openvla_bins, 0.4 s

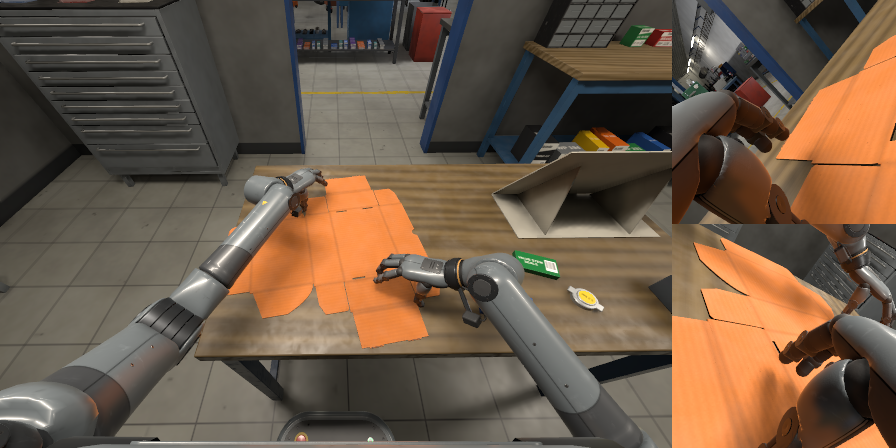R 152 157 618, -25 59 77, -82 -55 15, 96, tips 15 -14 119, 29 101 125, 6 101 125, -17 101 121. L -74 -94 822, 19 33 92, -53 83 -19, 91, tips 16 7 124, 28 -100 125, 6 -101 125, -17 -101 121. Base. Head 0 49. Camera 1391, 0 -66 -75

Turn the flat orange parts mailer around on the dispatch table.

84 155 103 122 97 101 255 128 128 128 128 128 128 128 128 128 128 128 128 158 116 137 138 133 135 231 129 128 128 128 128 128 128 128 128 128 128 128 128 128 128 128 128
